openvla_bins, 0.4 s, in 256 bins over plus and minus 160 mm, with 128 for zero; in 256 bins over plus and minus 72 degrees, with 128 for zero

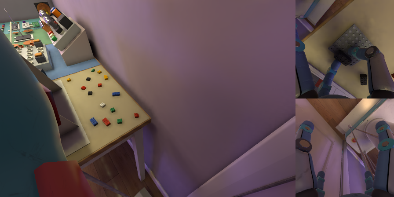R 185 516 216, -1 71 70, -68 -52 52, 126, tips 0 -73 123, 72 0 123, 0 72 123, -72 0 123. L -419 229 295, 5 67 74, -69 56 -46, 24, tips 0 17 122, 96 0 109, 0 -20 123, -96 0 109. Base. Head 47 45. Camera 1188, 0 -71 -71

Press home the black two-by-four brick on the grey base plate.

128 128 128 128 128 128 255 128 128 128 128 128 128 128 128 128 128 128 128 121 131 121 128 128 128 54 128 130 128 128 128 128 128 128 128 128 128 128 128 128 128 128 128
